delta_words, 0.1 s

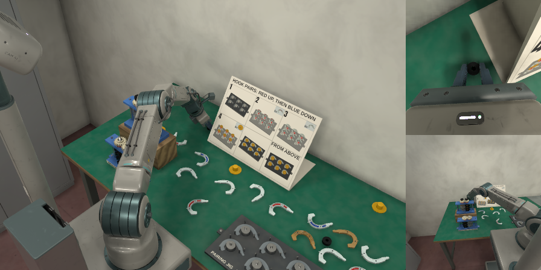R 20 1131 1359, 44 87 22, 43 1 -90, 27. Base. Camera 1971, -1 66 75, 100 1 0

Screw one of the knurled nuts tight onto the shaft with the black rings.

R right 1 up 12 tipaway 0 close 27 B500500500
